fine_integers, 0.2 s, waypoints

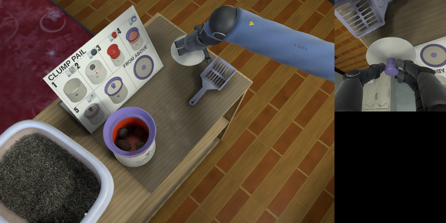R 929 -561 170, 45 -15 -88, 34 94 2, 23, tips 0 -23 176, 15 20 177, -15 25 178. Base. Camera 444 -28 1173, 30 -26 -92, -65 -76 0
92857,-56107,17001,4672,26036,-969,2284,0,-2295,17561,1517,1967,17667,-1517,2511,17786,0,0,0

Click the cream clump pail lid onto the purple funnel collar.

90475,-49154,23872,3704,26228,-687,825,0,-332,16765,1517,631,17174,-1517,531,17105,4,3,0
